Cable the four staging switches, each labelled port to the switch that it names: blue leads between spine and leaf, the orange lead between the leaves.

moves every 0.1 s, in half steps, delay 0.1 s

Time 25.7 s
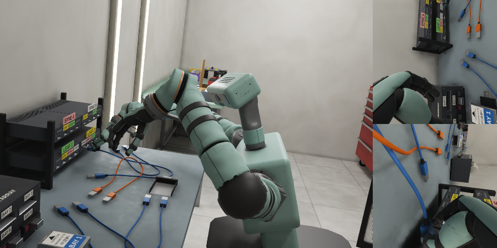C514 R426624624430571510485500401006t515527604i514553605m506538553e524592675 L470577483466587464573500432040t513487604i518434605m504434605e536577432

R495498502
hold
R499498502
Rt500512496i501488496
R502498501t500504499i500496499
R504498500t500499500i500501500
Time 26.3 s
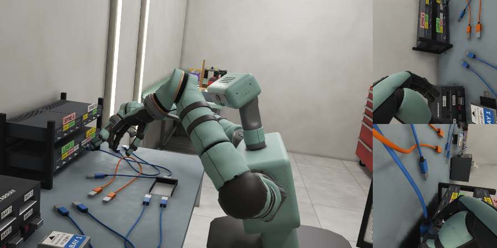C514 R425624624430571510485500401006t515527604i514553605m506538553e523592675 L470577483466587464573500432040t513487604i518434605m504434605e535577432

R511498500t500499500i500501500
R518498499t500498500i500502500e507490503
R516498498t500498500i500502500e506492502
Rt501496500i501503500
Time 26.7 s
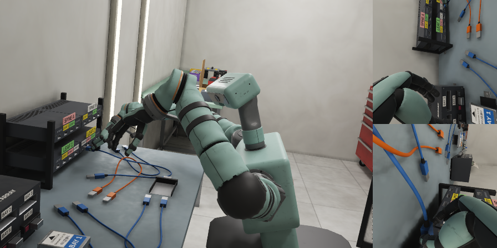C514 R427625624430571510485500401009t515525605i514555605m506538553e524591676 L469578484467587464573500432040t513487604i518434605m504434605e536577432

Rt500496500i500503500m500500501
Rt499497500i499502500m500499504
R504498500t497504500i498498500m500499509
R521502496t498506500i499491500
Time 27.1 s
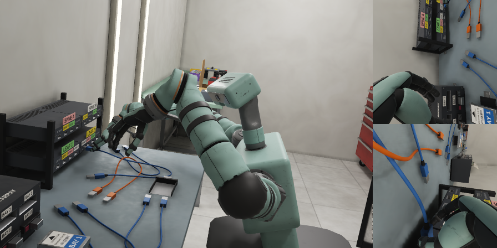C514 R427625624430571510485500401014t515521605i514558605m506538554e525591676 L469578483467587464573500432040t513487604i518434605m504434605e536577432

R535506494i500492500
R525504498t499505500
Rt500505500i501496500
R500498500500500500500t500503499i500496499
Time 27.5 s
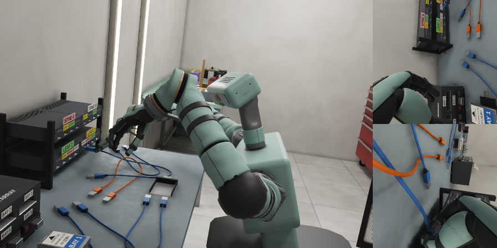C514 R432626623430571511485500401005t513527605i513551606m506537562e528590678 L470577483466587464573500432040t513487604i518434605m504434605e536577432

Rt501507498i501492498m500500498
R500496500t500501499i500498499m500500501
R499496502t500505499i501496499m500500499
R495496502i501496499m500500497
